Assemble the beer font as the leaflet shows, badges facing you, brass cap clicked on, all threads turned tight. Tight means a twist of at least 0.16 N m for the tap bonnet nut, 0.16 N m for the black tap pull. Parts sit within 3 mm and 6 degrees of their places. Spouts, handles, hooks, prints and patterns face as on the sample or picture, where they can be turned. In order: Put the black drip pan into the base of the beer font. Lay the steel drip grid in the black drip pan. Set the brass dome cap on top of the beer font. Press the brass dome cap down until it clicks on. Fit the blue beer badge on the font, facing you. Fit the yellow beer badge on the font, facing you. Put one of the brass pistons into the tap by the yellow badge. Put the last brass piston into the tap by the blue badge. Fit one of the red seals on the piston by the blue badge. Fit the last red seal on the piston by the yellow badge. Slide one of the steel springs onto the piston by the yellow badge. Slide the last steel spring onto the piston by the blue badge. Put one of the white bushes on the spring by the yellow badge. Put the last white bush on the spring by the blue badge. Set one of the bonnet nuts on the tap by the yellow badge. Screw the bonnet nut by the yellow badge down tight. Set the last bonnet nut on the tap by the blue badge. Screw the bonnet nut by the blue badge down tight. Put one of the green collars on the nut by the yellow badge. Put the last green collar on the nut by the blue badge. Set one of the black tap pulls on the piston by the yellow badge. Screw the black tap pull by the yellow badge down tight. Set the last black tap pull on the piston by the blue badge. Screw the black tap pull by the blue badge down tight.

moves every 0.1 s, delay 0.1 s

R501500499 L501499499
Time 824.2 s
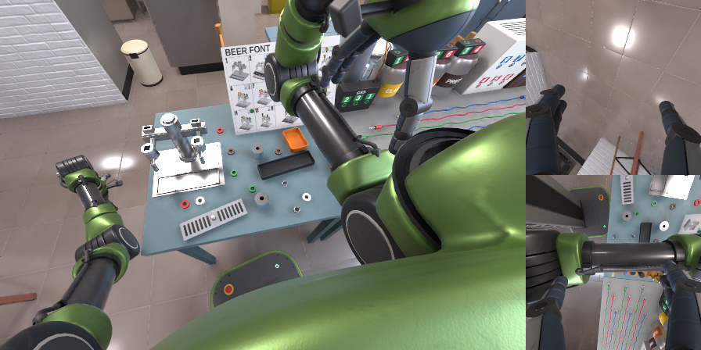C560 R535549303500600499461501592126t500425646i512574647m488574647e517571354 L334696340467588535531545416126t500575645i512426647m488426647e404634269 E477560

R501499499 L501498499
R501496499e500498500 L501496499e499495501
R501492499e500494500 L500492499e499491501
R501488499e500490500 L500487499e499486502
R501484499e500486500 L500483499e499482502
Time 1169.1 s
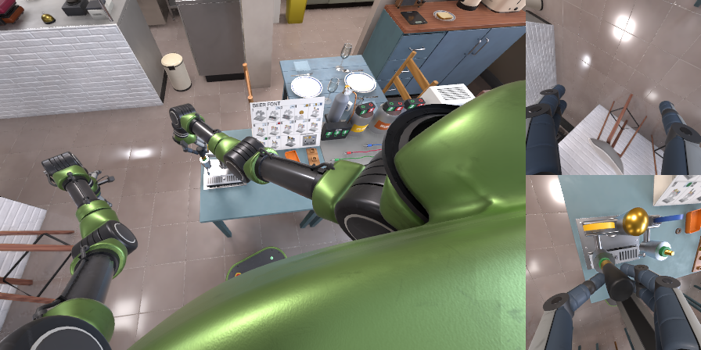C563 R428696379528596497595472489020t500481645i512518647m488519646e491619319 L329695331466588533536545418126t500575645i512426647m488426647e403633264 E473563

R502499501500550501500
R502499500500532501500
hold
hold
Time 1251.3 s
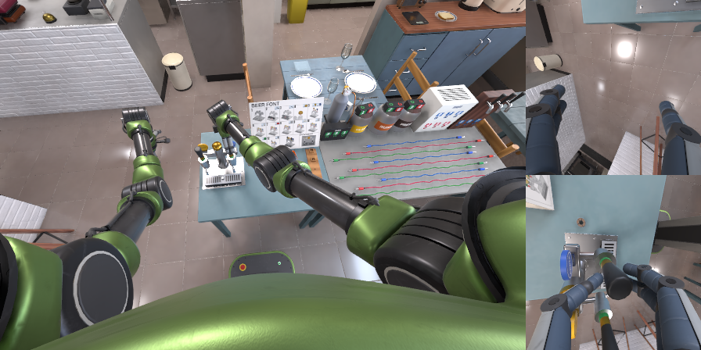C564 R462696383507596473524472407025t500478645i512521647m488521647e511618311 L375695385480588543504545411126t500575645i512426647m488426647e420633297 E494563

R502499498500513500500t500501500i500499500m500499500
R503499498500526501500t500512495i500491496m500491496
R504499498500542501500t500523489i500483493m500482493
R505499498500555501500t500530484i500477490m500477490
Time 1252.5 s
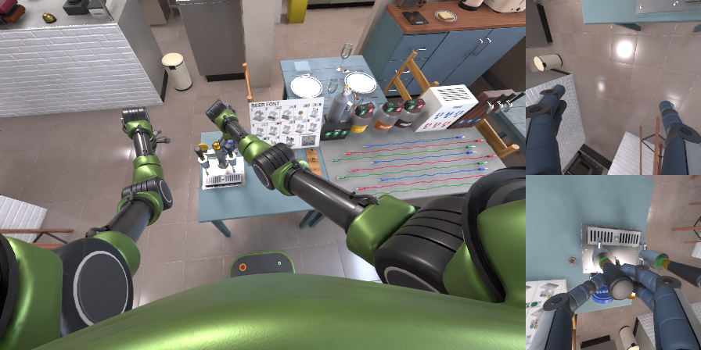C564 R463697382472596501404472501019t500482644i512518646m488519646e510616313 L375695385480588543504545411126t500575645i512426647m488426647e420633297 E494563

R501497495500566500500
R501497495500566501500
R500498496499566501500
R500498497499566501500
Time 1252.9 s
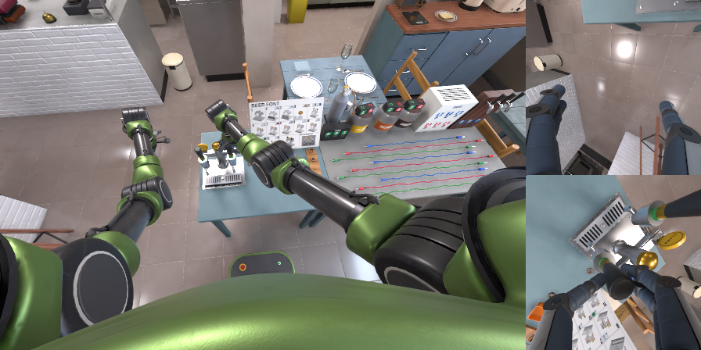C564 R462697381479596519427472562019t500482644i512518646m488519646e509615313 L375695385480588543504545411126t500575645i512426647m488426647e420633297 E494563

R500498497499566501500
R500498497500565501500
R501498498500557501500
R501498498500546501500
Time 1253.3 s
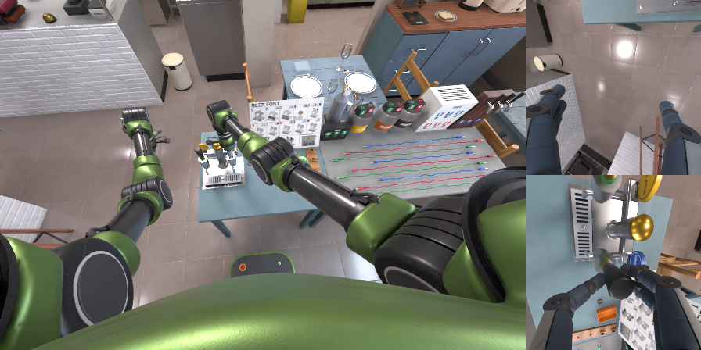C564 R462697381499596528493472596019t500482644i512518646m488519646e509614314 L375695385480588543504545411126t500575645i512426647m488426647e420633297 E494563

R501498498500529501500
R503498499500515501500t500525488m500473488
R504498499i500481492
hold
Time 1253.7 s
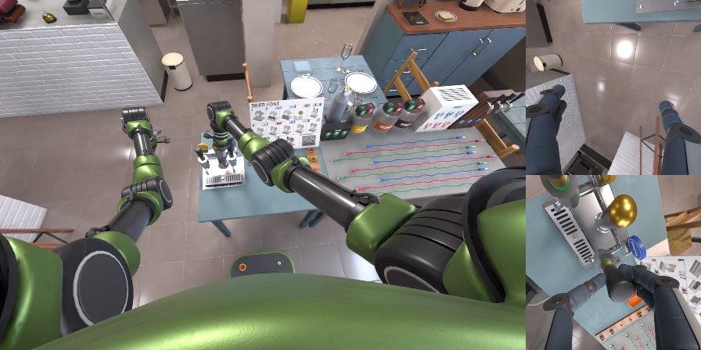C564 R462697381507596526525473593018t500483643i512515645m488521647e510615314 L375695385480588543504545411126t500575645i512426647m488426647e420633297 E494563

R504498498501501500500
hold
hold
R504498499501509500500
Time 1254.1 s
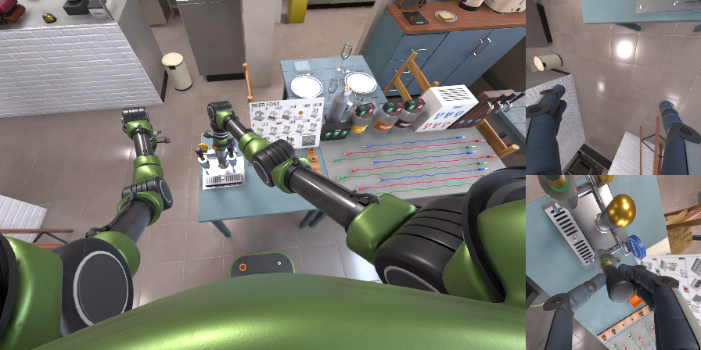C564 R462697381507596526525473593018t500483643i512515645m488521647e510615313 L375695385480588543504545411126t500575645i512426647m488426647e420633297 E494563

R503498499501518500500m500471487
R503498499501529500500
R503498499500536500500
R504499499500536500500i500486494m500470486
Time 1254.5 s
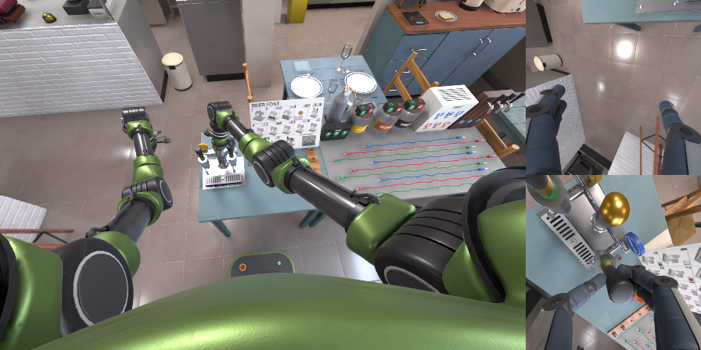C564 R461696381514596524549473582016t500483643i512511644m488521647e511615313 L376695385480588543504545411126t500575645i512426647m488426647e421633296 E494563

R504499497500531500500
R505499496501520499500t500524489i500491496m500469485
hold
Ri500495497m500467484
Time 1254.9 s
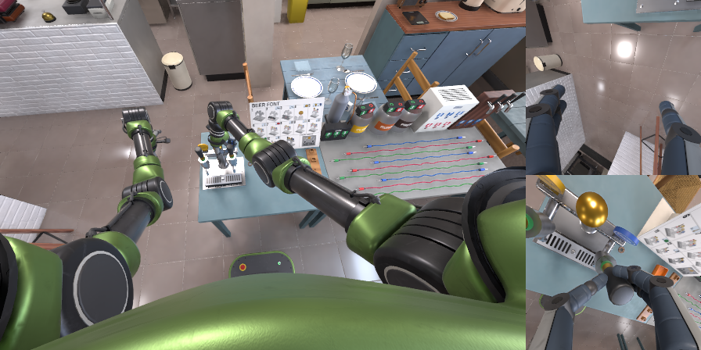C564 R461696382520596519570472566013t500485643i512507643m488522647e511616312 L376695385480588543504545411126t500575645i512426647m488426647e421633296 E494563

hold
hold
Rt500517493i500497499m500474489
R507497495t500506498i500499499m500491497
Rt500499500i500501500m500501500
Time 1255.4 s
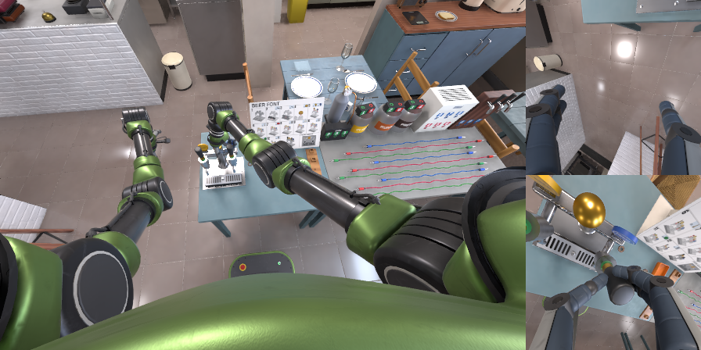C564 R461696382520596519570472566015t500484643i512508643m488523648e511616312 L376695385480588543504545411126t500575645i512426647m488426647e421633296 E494563

R507497495t500498500i500502500m500502500
Rt500497500i500503500m500503500
Rt500497500i500505500m500503500
Rt500486501i500523502m500510499
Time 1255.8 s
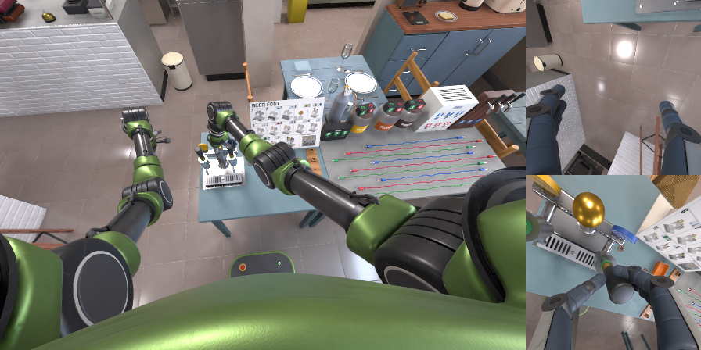C564 R461696381520596519571472565020t500480644i512508643m488526648e511616312 L376695385480588543504545411126t500575645i512426647m488426647e421633296 E494563

Rt500486501i500529502m500507499
R506498496500500500500t500490501i500530502
Rt500496501i500513501m500501499
Ri500501501
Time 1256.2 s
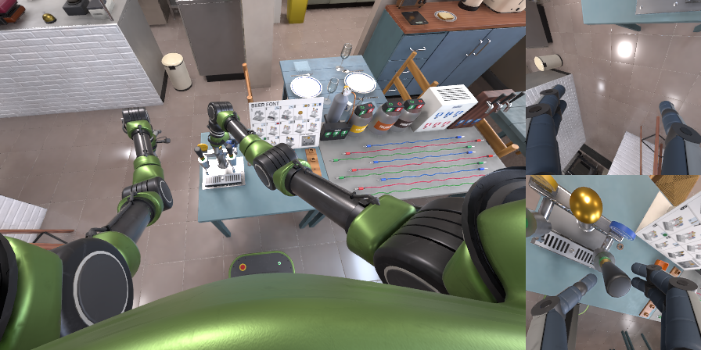C563 R461696382520596519571472565050t500468645i512538646m488533647e510617313 L375695386480588543504545411126t500575645i512426647m488426647e420633297 E494563

Ri500495501
Rt500499500
R501499498i500497500
R501500498
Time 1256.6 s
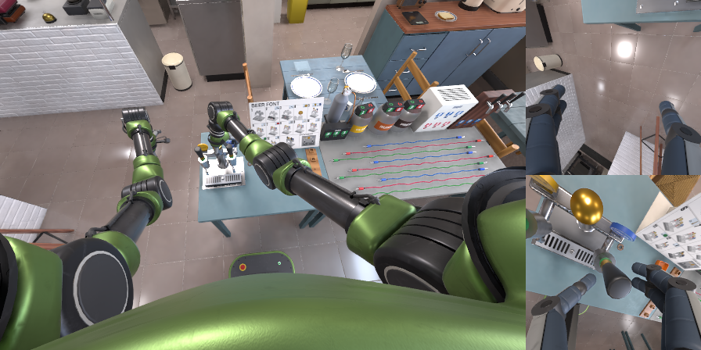C564 R462696382520596519571472565049t500467645i512533647m488533646e511617312 L375695385480588543504545411126t500575645i512426647m488426647e420633297 E494563

hold
R501499499
hold
hold
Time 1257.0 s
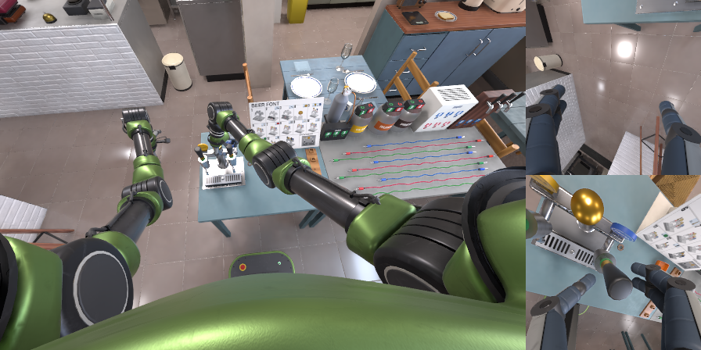C563 R461696382520596519571472565049t500466645i512533646m488533646e510615314 L375695385480588543504545411126t500575645i512426647m488426647e420633297 E494563

hold
hold
hold
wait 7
R502492498
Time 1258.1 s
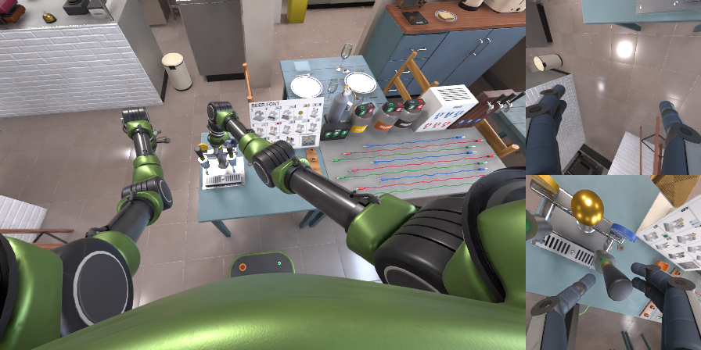C564 R461696382520596519571472565049t500466645i512533646m488533646e510615313 L375695385480588543504545411126t500575645i512426647m488426647e420633297 E494563

R502485497
R502474497
R502468497
R502470496
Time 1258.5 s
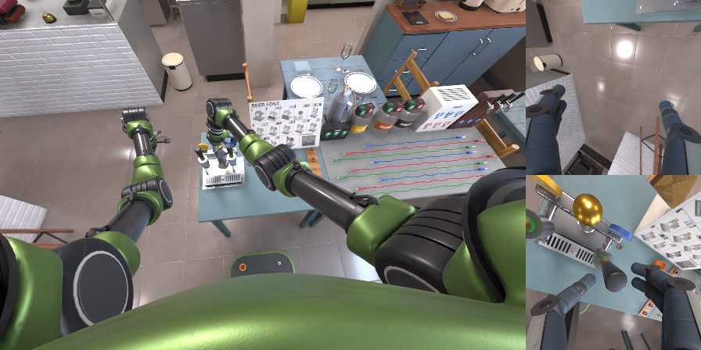C564 R461689382520596519571472565049t500466645i512533646m488533646e511619311 L375695385480588543504545411126t500575645i512426647m488426647e420633297 E494563

R503477491501499501500
R504486478503498502500
R506493463504497503500
R507497449505497503500
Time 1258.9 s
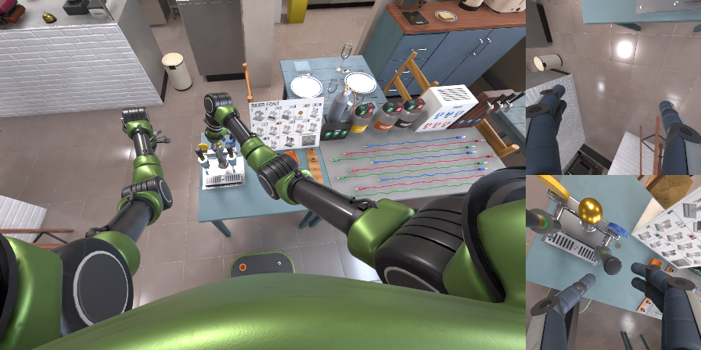C564 R462683374517596523570472566049t500466645i512533646m488533646e515628304 L375695385480588543504545411126t500575645i512426647m488426647e420633297 E494563

R508498441505497504500
R508499437506497504500
R508499437506496505500
R508500444508495506500
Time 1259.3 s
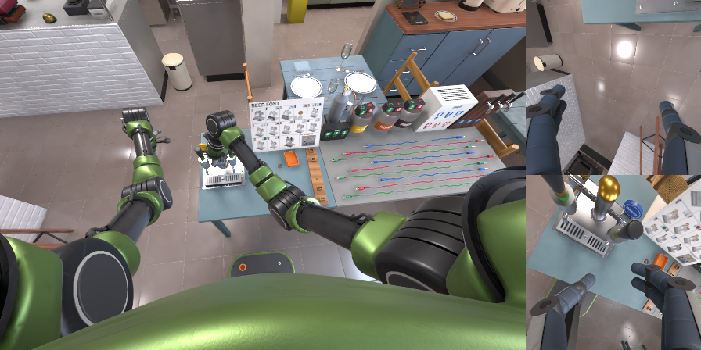C563 R463683356512595530569471566049t500466645i512533646m488533646e523644286 L375695386480588543504545411126t500575645i512426647m488426647e420633297 E494563

R507501453509494508500
R506502467509493508500
R505502479508494508500
R504502490505496505500
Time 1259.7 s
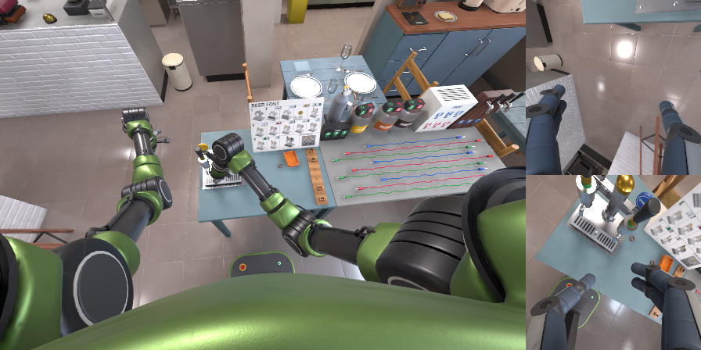C563 R465683343499591541566470569049t500466645i512533646m488533646e533652272 L375695386480588543504545411126t500575645i512426647m488426647e420633298 E494563

hold
R501500499
hold
R501499499
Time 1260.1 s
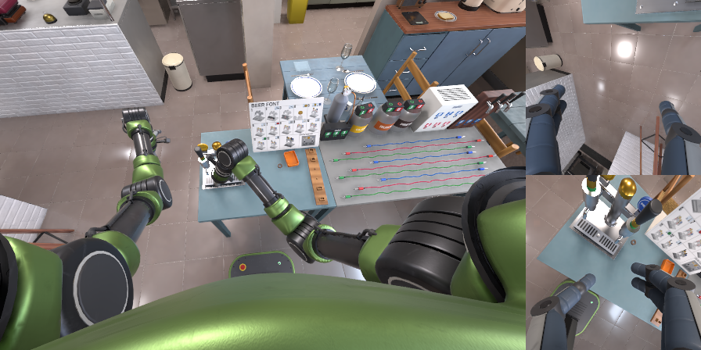C563 R465684342498591542566470569049t500466645i512533646m488533646e535653270 L375695386480588543504545411126t500575645i512426647m488426647e420633297 E494563

hold
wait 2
R503500499
hold
hold
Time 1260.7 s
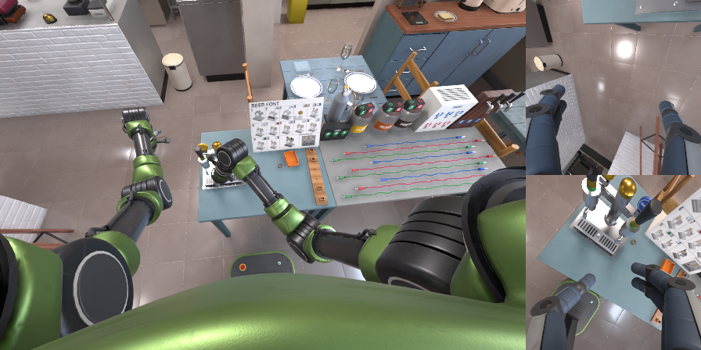C563 R465684342498591542566470569049t500466645i512533646m488533646e535653270 L375695386480588543504545411126t500575645i512426647m488426647e420633297 E494563

hold
hold
hold
hold
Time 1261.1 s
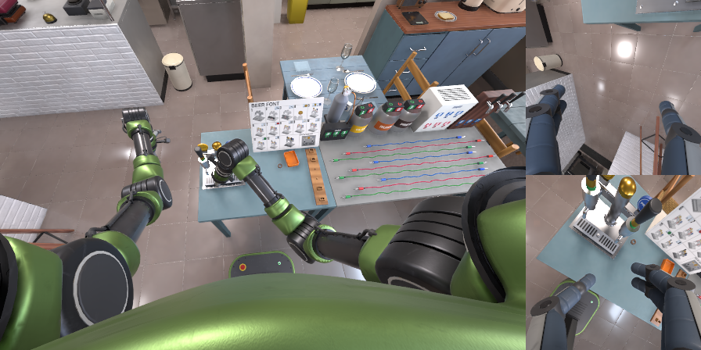C563 R466684342498591542566470569049t500466645i512533646m488533646e535653270 L375695386480588543504545411126t500575645i512426647m488426647e420633297 E494563

hold
hold
hold
hold
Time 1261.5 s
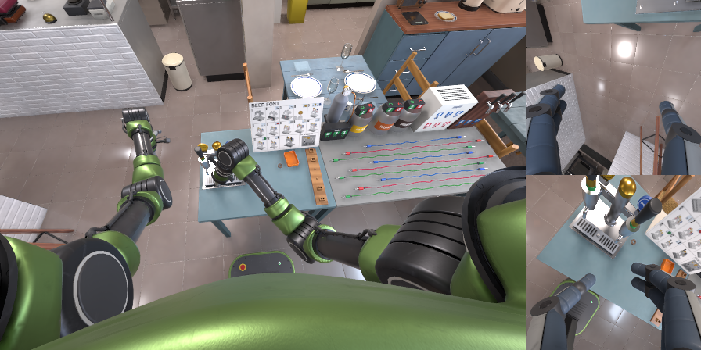C563 R466684342498591542566470569049t500466645i512533646m488533646e535653270 L375695386480588543504545411126t500575645i512426647m488426647e420633297 E494563

done
